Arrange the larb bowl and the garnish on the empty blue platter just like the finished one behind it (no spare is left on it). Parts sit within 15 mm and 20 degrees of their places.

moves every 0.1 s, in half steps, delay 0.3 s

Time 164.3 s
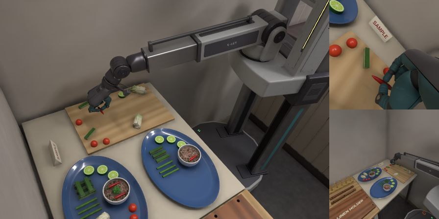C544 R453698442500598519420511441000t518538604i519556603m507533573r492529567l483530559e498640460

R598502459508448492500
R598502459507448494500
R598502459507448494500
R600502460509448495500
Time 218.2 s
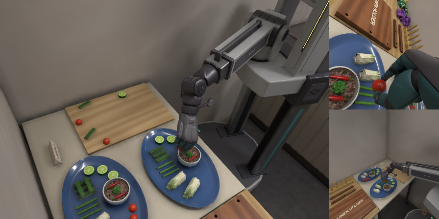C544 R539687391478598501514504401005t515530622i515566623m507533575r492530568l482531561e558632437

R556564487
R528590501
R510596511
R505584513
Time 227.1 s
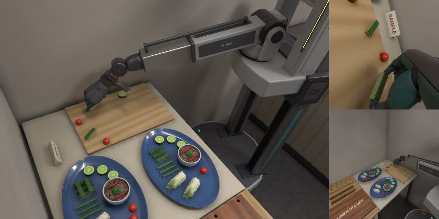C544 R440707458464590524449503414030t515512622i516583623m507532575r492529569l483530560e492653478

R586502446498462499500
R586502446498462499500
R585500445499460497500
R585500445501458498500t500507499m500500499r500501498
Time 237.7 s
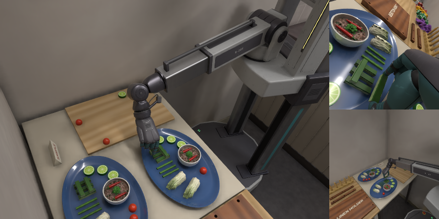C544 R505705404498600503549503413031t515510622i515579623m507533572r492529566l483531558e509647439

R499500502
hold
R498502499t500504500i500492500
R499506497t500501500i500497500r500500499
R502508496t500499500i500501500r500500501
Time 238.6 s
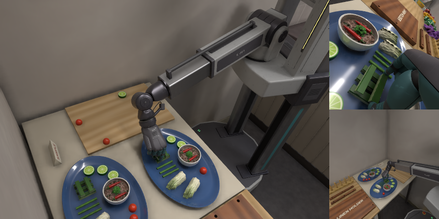C544 R510711402499600502554503416033t515508623i515581623m507533572r492529566l483531558e512653435

R497498501t500495499i500506499m500501504r500500503l500500502
R497492501t500497499m500502508r499501505l500499506
R499472502t500501500m500502511r499501506l500500505
R499458502t500502500m500502509r499502505l500500506
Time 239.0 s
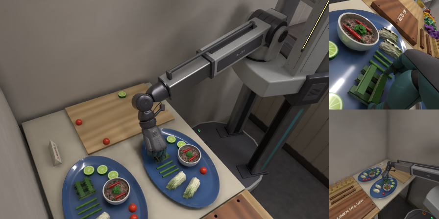C544 R510711401499600502554502416037t515506623i515584623m507533573r492529566l483531559e512654435

R499468502r500502504l500500505
Rm499501503r500501503l500500504
R497500501500498500500r500500502
Rr500500502l500501502
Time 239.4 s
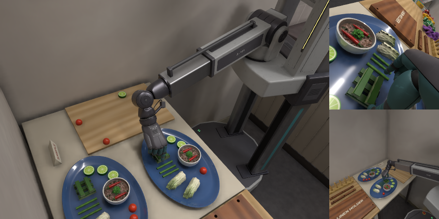C544 R510706401499600502554503416042t515505622i515588622m507535583r492530573l482531564e513649435

Rl500501502
R494498504500502500500t500501500i500498500l500502503
R469498517499506502500t500504500i500495501l500501502
R440500529497510503500t500508500i500492501
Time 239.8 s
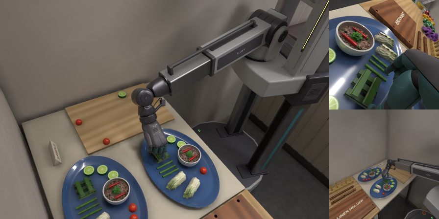C544 R510705401499600502555503416042t515505622i515588622m506536586r492531577l482531569e513648435

R419500537497514503500t500510500i500491500
R408500543498518504500t500508500i500496500
R405500544498520506500t500506500i500498500
R406500542497522507500t500505500i500496500
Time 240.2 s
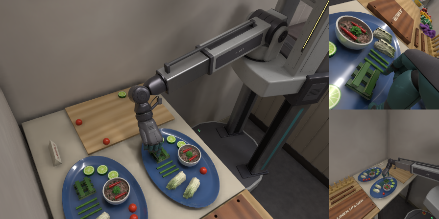C544 R504705404498600501551502414035t515509622i515584623m506536586r492531578l482532570e508648439

R406500542499524508500t500495500i500496500
R406500542499524508500t500500499i500491499m501499497r500499497l501500498
R407498545499524508500t500498500i500499500m500500501r499500500l501500500
R408498543499526508500t500503500l500500501
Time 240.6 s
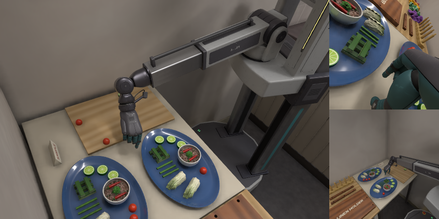C544 R481705414494600500536502407022t515519622i515577623m506536586r492531578l482532570e491649450

R406500542500526511500t500503500m500501502r500500501
R408500543500524511500i500496500m500500499r500500499
R408500543499524508500t500501500i499500500m500501500r500500499
R408500541499524506500t499501500
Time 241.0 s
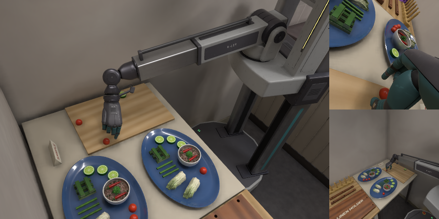C544 R461705424489599501518503402022t515518622i516574623m506536587r491531578l482532570e479648459

R406502540501522507500m500500501
R408502541501520507500t500501500i500501500
R414502537501516507500
R429504533499512506500
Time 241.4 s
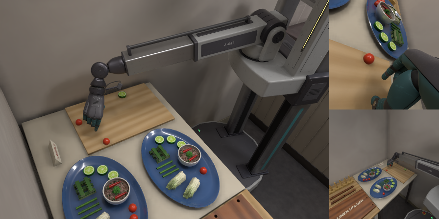C544 R443705432484599503502503400020t515520622i515573623m506537587r491531578l481532570e470649465

R457504519
R486502507
hold
hold
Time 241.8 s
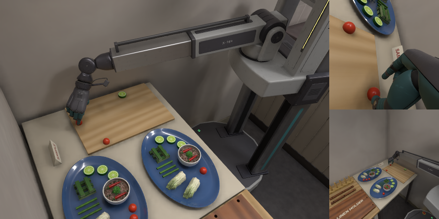C544 R423706441480598505489503401020t515520622i515574623m506536587r491531578l481532570e456650471

R502524501
R501546503502500501500
R501536503
R499512502
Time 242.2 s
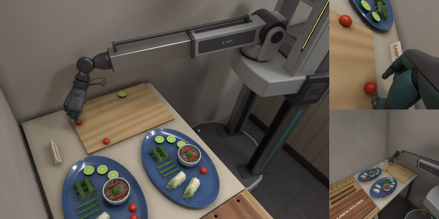C544 R423706441480598505489503401020t515520622i515574623m506536587r491531578l481532570e457652472

hold
hold
Rt500502500i500497500
Rt500505500i500493500
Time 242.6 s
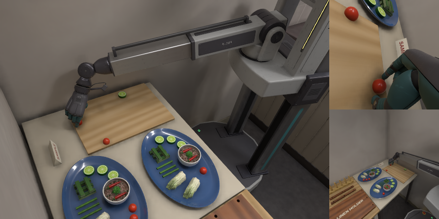C544 R423713441479598506489504401020t515520622i515574623m506536587r491531578l481532570e457656471

Rt500508500
Rt500510500i500494499
Rt500504500i501494499
Rt500499500i500501500
Rt500503499i500496500m500500498r500499499l501500499
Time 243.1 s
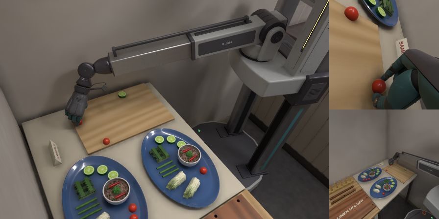C544 R423713441480598506489504401009t515528622i515567623m506536587r491531578l481532570e457656471

Rt501506498i501495499m500498496r500499496l502500497
Ri501494499m500498496l502499496
Rm500498496r500499496l502499496
Rt500505499m500498496r500499496l501499496
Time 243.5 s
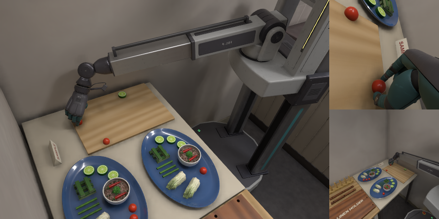C544 R423713441480598506489504401007t515528622i515566623m506536585r491531577l482532569e457656471

Rm500498496r500499496l501500497
R500494500m500499496r500499496l501500498
R502466501500502500500r500499496l501501498
R505434498
R516412494500502500500m500500497r500500497
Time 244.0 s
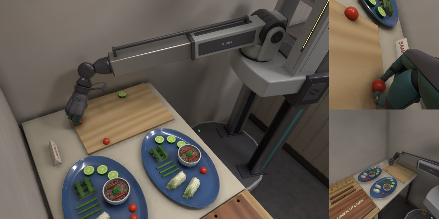C544 R423713441480598506489504401006t515529622i516566623m506533580r491530572l483530564e457656471

R532404487500504500500
R556420476
R576442465498504499500
R590468458500506500500
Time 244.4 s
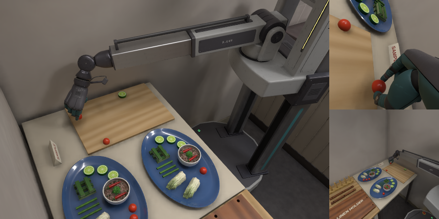C544 R426698440479598506487504401005t515529622i516566623m506533577r492529569l483531561e461640470

R598490455501504498500
R600500456501504498500
R600500456498504499500
R600500456498506499500
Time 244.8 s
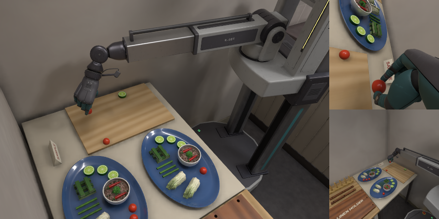C544 R443687432479598507483504401005t515529622i516566623m506533576r492529569l483531561e480633463

R600500456
R600500454501504498500
R600500454500506500500
R600500456500506500500
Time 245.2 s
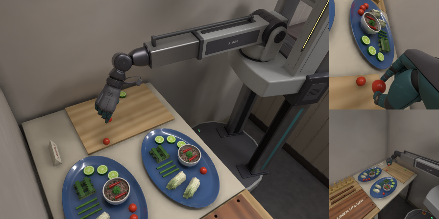C544 R465687422480598508480503402005t515529622i516566623m506533576r492529569l483531561e502633455

R599500458499506497500
R598500455499506497500
R598500455498504499500
R600500456500504500500
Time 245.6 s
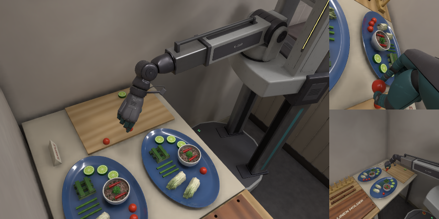C544 R487687412480598509476504403005t515529622i516566623m506533576r492529569l483531561e524633447

R600500456500506500500
R600500454499506497500
R597500457499504497500t502505499r500500498
R597500457498504499500
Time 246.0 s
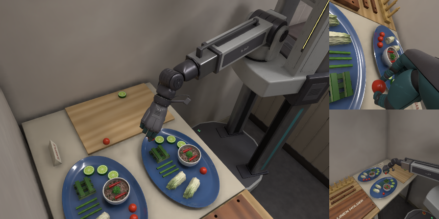C544 R506687403480598510472504404005t515529622i516566623m506533576r492529569l483531561e539632442

R598500455498504499500
R598500455501504498500
R598504455501504498500
R595516456498504499500
